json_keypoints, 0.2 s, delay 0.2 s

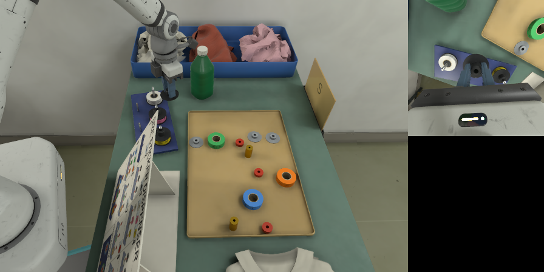R 505 325 112, 1 -1 -100, 25 -97 1, 22. Base. Camera 365 -398 720, 22 62 -75, 95 -32 1
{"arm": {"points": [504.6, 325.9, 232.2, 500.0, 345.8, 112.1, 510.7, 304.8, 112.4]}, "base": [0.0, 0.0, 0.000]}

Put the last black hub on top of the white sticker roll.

{"arm": {"points": [468.8, 404.9, 227.0, 463.9, 423.4, 107.0, 473.9, 386.8, 107.0]}, "base": [0.2, 0.0, 0.000]}
